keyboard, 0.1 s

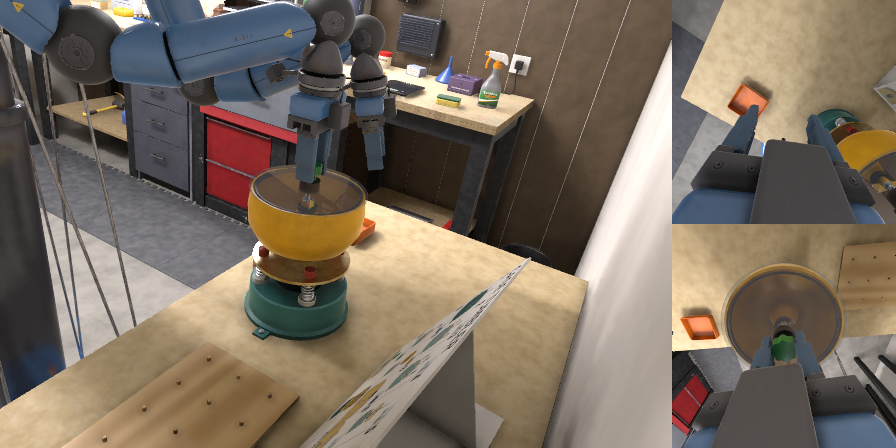R -1 303 747, 0 100 0, -43 0 -90, 32. L 123 339 943, 26 97 -4, -14 -1 -99, 70. Camera 572, 6 47 88, 99 -12 0

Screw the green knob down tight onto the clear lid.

R> e12 x32
